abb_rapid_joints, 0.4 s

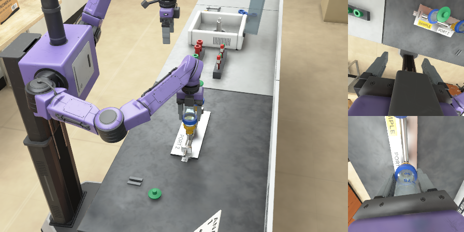R joints 84 26 109 80 -50 -132 -170, 567 -114 150, 0 0 -100, 100 0 0, 57. L joints 159 27 45 94 1 -108 76, 450 150 350, 0 0 -100, 0 -100 0, 94. Torso joints 780. Base. Camera 672 -1215 1016, -12 78 -62, 99 14 -2
T_ROB_R: MoveAbsJ [84.0,26.4,108.8,79.7,-49.6,-132.3,-170.3], vmax, fine, tool0;
T_ROB_R: g_MoveTo 57.1;
T_ROB_L: MoveAbsJ [158.9,26.6,44.7,93.6,1.3,-108.3,75.6], vmax, fine, tool0;
T_ROB_L: g_MoveTo 94.0;
Set_torso [780.5];
Set_base [0.0,0.0,0.0];

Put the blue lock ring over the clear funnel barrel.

T_ROB_R: MoveAbsJ [82.3,26.6,108.8,80.2,-52.1,-130.6,-171.5], vmax, fine, tool0;
T_ROB_R: g_MoveTo 52.3;
Set_base [0.2,0.0,0.0];
